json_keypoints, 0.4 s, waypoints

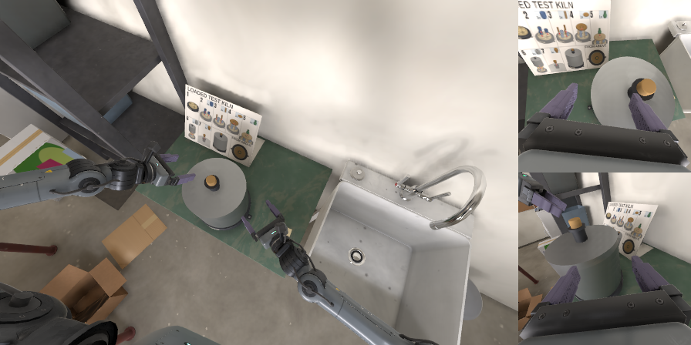R 378 87 278, 56 78 -29, 81 -58 0, 94. L 425 388 344, 60 -31 -74, -46 -89 0, 94. Base. Head 20 66. Camera 216 20 1021, 38 14 -91, 34 -94 0
{"right": {"points": [310.9, -5.8, 313.0, 331.5, 120.6, 278.1, 424.1, 54.3, 278.1]}, "left": {"points": [352.6, 425.2, 432.4, 398.7, 337.2, 344.2, 450.9, 438.5, 344.1]}, "base": [0.0, 0.0, 0.000], "head": [0.347, 1.151]}

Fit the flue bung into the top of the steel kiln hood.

{"right": {"points": [311.0, -5.9, 313.1, 331.7, 120.5, 278.2, 424.2, 54.2, 278.1]}, "left": {"points": [358.3, 449.1, 417.0, 404.5, 361.3, 328.6, 456.6, 462.8, 328.6]}, "base": [-0.1, 0.1, 0.000], "head": [0.346, 1.151]}
